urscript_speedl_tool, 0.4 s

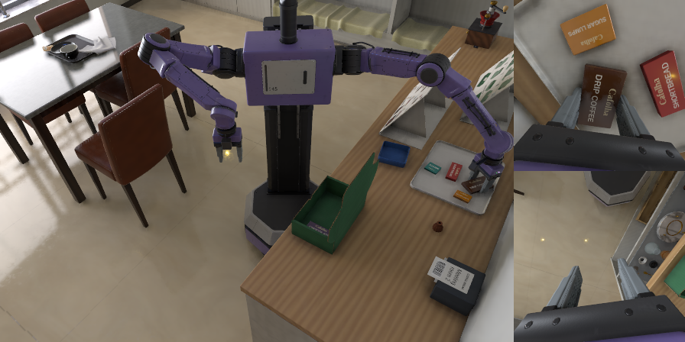R -150 987 1059, 1 100 0, 100 -1 -5, 59. L 776 1157 1039, 0 100 0, -30 0 95, 56. Base. Camera 1174, -4 71 71, 100 6 0

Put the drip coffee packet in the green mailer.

speedl(in_tool([0.000, 0.000, 0.000, 0.00, 0.00, 0.00]), a=5) # right
rq_move(94) # right
speedl(in_tool([0.042, 0.015, -0.098, -0.01, 0.00, 0.07]), a=5) # left
rq_move(128) # left
set_base([0.000, 0.000, 0.000])
